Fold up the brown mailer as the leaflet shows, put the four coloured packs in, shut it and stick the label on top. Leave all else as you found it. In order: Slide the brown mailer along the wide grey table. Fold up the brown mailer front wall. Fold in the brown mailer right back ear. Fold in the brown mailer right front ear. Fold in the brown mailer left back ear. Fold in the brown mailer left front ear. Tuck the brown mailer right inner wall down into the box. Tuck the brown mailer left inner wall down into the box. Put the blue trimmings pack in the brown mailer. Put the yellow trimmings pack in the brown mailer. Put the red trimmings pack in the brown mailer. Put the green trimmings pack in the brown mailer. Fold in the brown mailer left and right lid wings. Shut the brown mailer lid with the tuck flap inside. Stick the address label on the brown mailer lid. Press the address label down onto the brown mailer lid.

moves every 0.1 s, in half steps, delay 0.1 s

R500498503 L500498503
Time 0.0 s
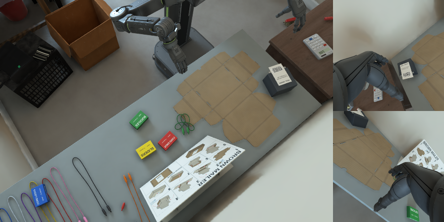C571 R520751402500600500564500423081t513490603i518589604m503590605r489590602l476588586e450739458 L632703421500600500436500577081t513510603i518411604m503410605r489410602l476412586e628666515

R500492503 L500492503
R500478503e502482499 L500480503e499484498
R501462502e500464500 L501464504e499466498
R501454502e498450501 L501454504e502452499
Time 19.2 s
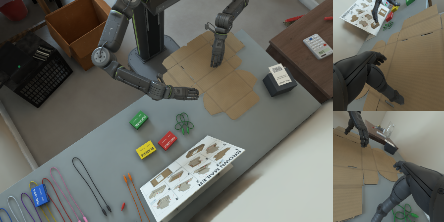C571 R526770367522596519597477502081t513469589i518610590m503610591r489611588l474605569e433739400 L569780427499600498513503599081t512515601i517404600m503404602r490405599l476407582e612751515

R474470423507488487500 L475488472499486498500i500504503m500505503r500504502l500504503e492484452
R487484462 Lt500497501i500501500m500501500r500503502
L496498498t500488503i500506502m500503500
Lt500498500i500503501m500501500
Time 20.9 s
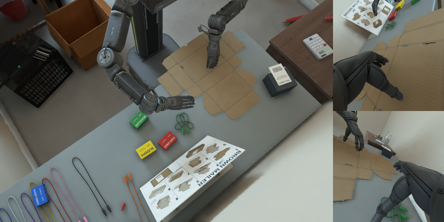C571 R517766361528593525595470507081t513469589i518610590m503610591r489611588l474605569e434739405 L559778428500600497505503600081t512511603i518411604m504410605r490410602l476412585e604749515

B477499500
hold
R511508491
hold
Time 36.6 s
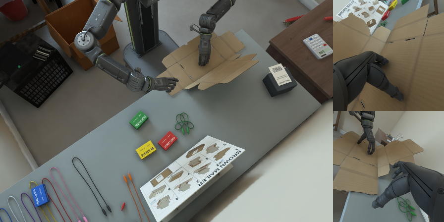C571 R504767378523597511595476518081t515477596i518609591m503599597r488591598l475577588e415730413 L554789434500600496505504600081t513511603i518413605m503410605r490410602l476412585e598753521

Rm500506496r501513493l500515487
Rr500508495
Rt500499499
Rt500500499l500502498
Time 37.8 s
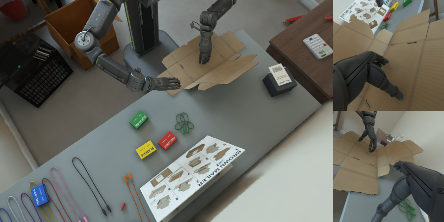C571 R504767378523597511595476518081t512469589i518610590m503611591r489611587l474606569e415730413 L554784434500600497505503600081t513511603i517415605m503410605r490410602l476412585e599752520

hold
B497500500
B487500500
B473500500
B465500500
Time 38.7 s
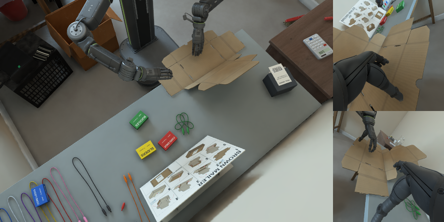C571 R494766391523597510595475518081t512469589i518610590m503611591r489611587l474606569e407730425 L544783447500600496505504600081t512511603i517415605m503410605r490410602l476412585e590752531

R503502497500500500500
hold
R495492509
hold
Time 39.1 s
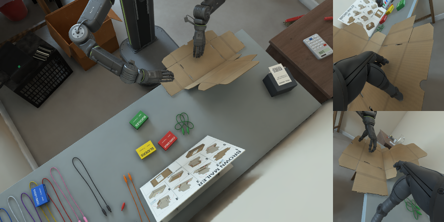C571 R495767389523597511595475518081t512469589i518610590m503611591r489611587l474606569e406729425 L546784445500600497505503600081t512511603i517415605m503410605r490410602l476412585e591752531

hold
hold
hold
hold
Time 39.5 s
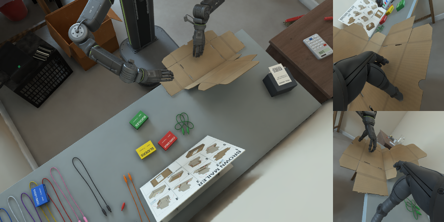C571 R496767389523597511595475518081t512469589i518610590m503611591r489611587l474606569e407730424 L546784445500600497505503600081t512511603i517415605m503410605r490410602l476412585e591752531

R495512545498500501500 L515500496500516500500t500503498i500493497m500497498r500497498l500497498
R492526589495502504500 L528502487500530500500t500502499i500494498m500498499l500498499
R488536622494502505500 L539504481500542500500t500507497i500488495m500494497r500494496l500495496
R486538632494502505500 L541502477500546500500t501500500i500497499m500501500r500500501l500501500
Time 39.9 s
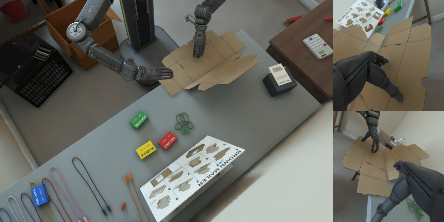C571 R495769394522597510596476518081t512469589i518610590m503611591r489611587l474606569e403729426 L547784444500600497512503599081t512513602i517412604m503408604r490408601l476410584e592750532

R485538635495502504500 L541502475500546500500t500505498i500495497m500496498r500496498l500497498
R487540634495502504500 L543502470500546500500t500499500i500502500m500501500r500501501l500499499
R488542635495502504500 L542502469500546500500t500505497i500493496m500495497r500495497l500495497
R491542636495502504500 L542502469499546498500t500502499i500498499m500501500r500501500l500499499
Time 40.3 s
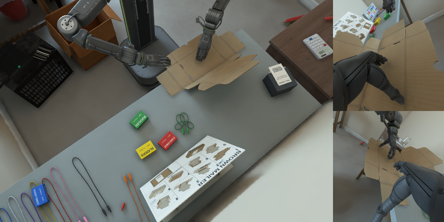C571 R492776416520598505597480517081t512469589i518610590m503611591r489611587l474606569e393725433 L554785440499600498538502592081t513516601i517407603m503405603r490405600l477409583e593746531

R506542631 L540502467499546498500t500504497i500492495m500495497r500495497l500495496
R523544628499500496500 L538502464499548498500i501495497m500498499r500499499l500498498
R539546622501498492500 L537502463500548500500t499505497i500490494m500493495r500493495l499493494
R550550619503498487500 L534506462500546500500t499503498i500495496m500499499r500499499l500498499
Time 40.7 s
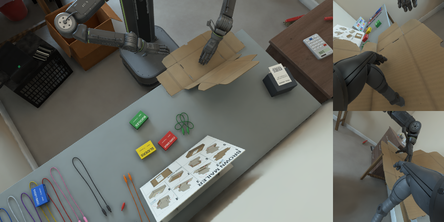C571 R492784438518598503597482516081t512469589i518610590m503611591r489611587l474606569e390726435 L561785434499600499562502579081t513520598i517405601m503402601r489402598l477405580e591744525

R554558608503500485500 L526514471499536498500t500505497i500492494m500494496r500494496l499495495
R554570593503504482500 L516526482499524498500t501509492i500489491m500490492r500492494l499495494
R551590569502506480500 L508540491499514498500i500489491l498494494
R549602542502506478500e535606531 L503544497i500491492m500494495r500494494l498495494
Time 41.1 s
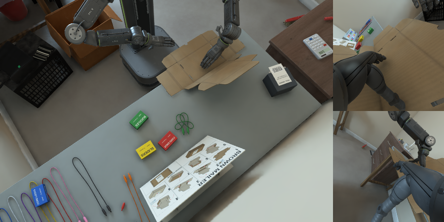C571 R500794456526597505595474515081t512469589i518610590m503611591r489611587l474606569e397740434 L566788429498600499578502563081t512526594i517398598m503395596r489395593l476400575e587744516

R556588496501504482500e544576513 L501534502i501494494
R561558458500502487500e554542487 Li501496495r500498498
R551510449e544506472 Li501497495
R532470464e524484473 L501514502i501497494
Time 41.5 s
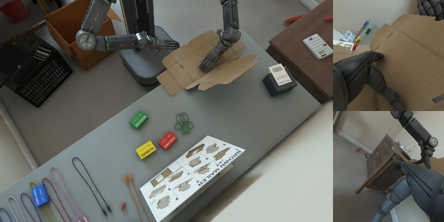C571 R511809457537593505592463512081t512469589i518610590m503611591r489611587l474606569e406754435 L567792428498600498580502561081t513532588i517390592m503389590r489389587l474395569e585746514

R513442482500502503500e508470475 Li501497493
R505430491498502507500 Li501500497
R504424492498500514500 Lt499499501i500502502
R507422489497500518500 Lm501502503
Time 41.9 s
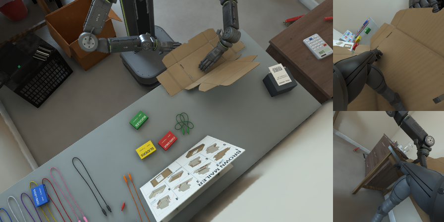C571 R514800454535594505593465512081t512469589i518610590m503611591r490610588l474605569e407749431 L567792428499600499580501561081t513532588i518388586m503388589r489389587l474395569e585745514

R511426481496498521500
R517430473495500522500r500501500 Lm501503503
R522436464496500521500l500502498 Li500501501m501503503
R528444462498500520500l499503497 Li500501502
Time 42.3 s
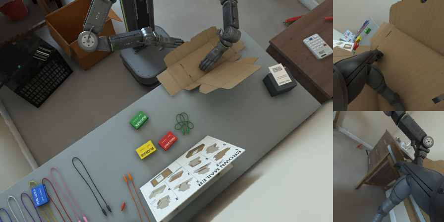C571 R515790451524597503596475512081t512469589i518610590m503611591r489611587l475602573e411743427 L567791428499600499579501561081t513532588i518389588m503388589r489389587l474395569e585745514

R522462470l498505493 L501520504501500502500m501504504
R513480482498500507500l498506492 Li500502502
Rl498506492 Lm502505504
Rl498506492 Lt499499502m502505504
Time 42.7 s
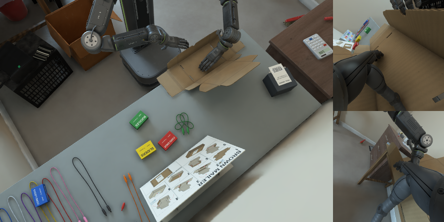C571 R518783446516599502598484513081t512469589i518610590m503611591r489612588l475603573e417740423 L567792428499600499579502561081t513532588i518389590m502387590r489389587l474395569e585746514

hold
Lm503506504
Rl500499501 Li500501500
Rl501498504 Lm504506504
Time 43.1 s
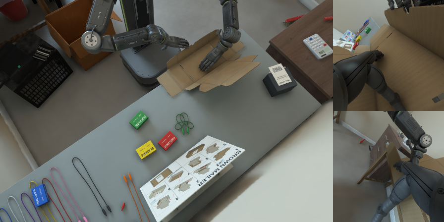C571 R518783446516599502598484513081t512469589i518610590m503611591r491611588l473608566e417739423 L567792428499600499579502561081t513531589i518390590m502388590r489389587l474395569e585746514

R510498487501500504500r498500499 Lm504507504
R521492462500498510500
R535496441498496514500r497500499 Li500499500
R543508435498498514500 L501514504m504508504
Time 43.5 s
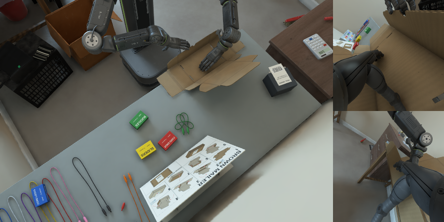C571 R521782441512599502598488515081t512469589i518610590m504611590r493610587l474605570e420738421 L567792428499600499579502561081t513531589i518390590m502388590r489389587l474395569e585746514

R542524438498500514500 Lt499498501
R535536448498502514500r495501500 Lm504508504
R527534463499502511500r494501501 Lm504508504
hold
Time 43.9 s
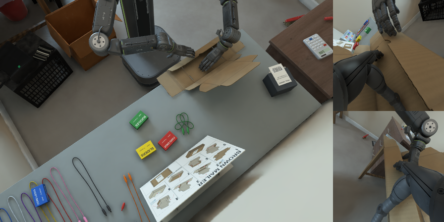C571 R526786433506600501599494516081t512469589i518610590m504611590r494611586l474605570e427739420 L567792428499600498579502561081t512532588i518390590m503389590r489389587l474395569e585746514

Rr490500502
Lm504508505
R506514495r488499503 Lt503498502
Rr487499503
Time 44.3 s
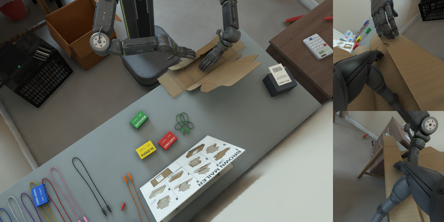C571 R527786432507600500598493516081t512469589i518610590m505611590r495612586l474605570e428739420 L567792428499600498579502561081t510531588i518390590m504389590r489389587l474395569e585746514

Lt504498502
Rr486498503 Lm502507504
Rr485498503 Lt505498502
Rr485497503
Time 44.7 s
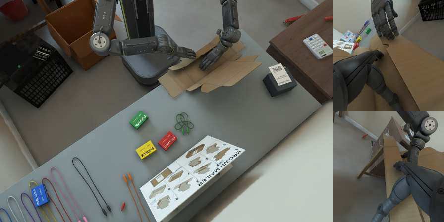C571 R527786432508600500598492516081t512469589i518610590m505611590r494612586l474605570e428740420 L567792428498600498579503561081t510531588i518390590m504390591r489389587l474395569e585746514

Rr485497503 Lt506498502
Rr486497503
Rr486496503
Rr485496503 Lt506498503
Lt507498503m501506505
hold
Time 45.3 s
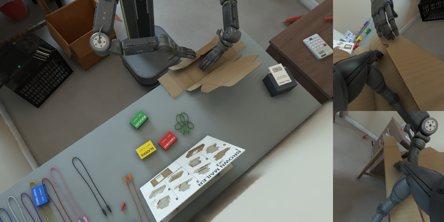C571 R527786432508600500598492517081t512469589i518610590m504611590r492612586l474605570e428740420 L567792428498600498579502561081t511531589i518390590m503390591r489389587l474395569e585746514

Rr484495504 Lm502506504
hold
Rr483494504 Lt507498502
hold
Lm503505503
Rr483493504
hold
Rr483493504
R497502500503506507500
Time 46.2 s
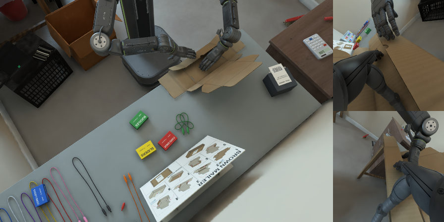C571 R527786432508600500598492517081t512469589i518610590m503611590r490612587l474605570e428740420 L567792428498600498580502561081t513531589i518390590m503390591r489389587l474395569e585746514

R487486513504506505500r483493504e490486498
R477476529504506499500 Lm503505503
R468472544503504497500r488492504
R465478549502502493500r493494502
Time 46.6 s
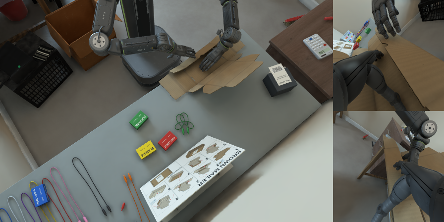C571 R526785434508600500598492516081t512469589i518610590m503611590r480610589l472605570e426738420 L567792428498600498580502561081t514532589i518390590m504390591r489389587l474395569e585746514

R466488548504502492500r496497501l502501499
R470500545504502489500r498499500
R474506541504502489500r499501500 Lt504497503
R479508532502500490500r504503499 Lm502504504
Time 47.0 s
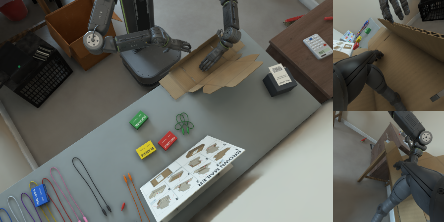C571 R520782442514599502598486515081t512469589i518610590m503611590r478606590l470605571e417738422 L567792428498600498580502561081t514532589i518390590m504390591r489389587l474395569e585746514

Rr508504498
Rr508503498
Rl502500499 Lt504497502m502504503
Rr504501499
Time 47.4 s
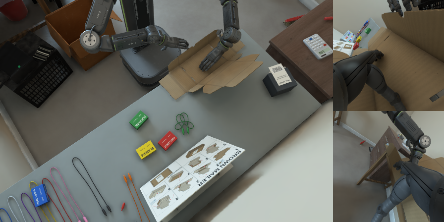C571 R518783445518598502597482515081t512469589i518610590m503611590r485610589l473605570e415739423 L567792428498600498580503561081t514531589i518390590m504390591r489389587l474395569e585746514

Lt503497503
R503500497500500503500 Lt503497503
R514496476498496507500r501500500
R527494450499492511500
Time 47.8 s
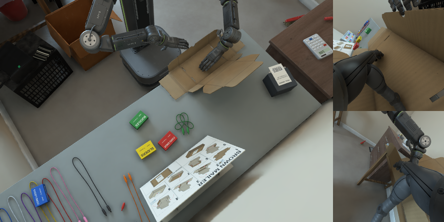C571 R518783445517598503597483515081t512469589i518610590m503611590r489611588l475604572e415739423 L567792428498600498579503561081t513531589i518390590m504390591r489389587l474395569e585746514

R537496434497492513500
R543502432498494514500l499502497 Lm502503503
R541514439498496514500l499502497
R538526449497498513500
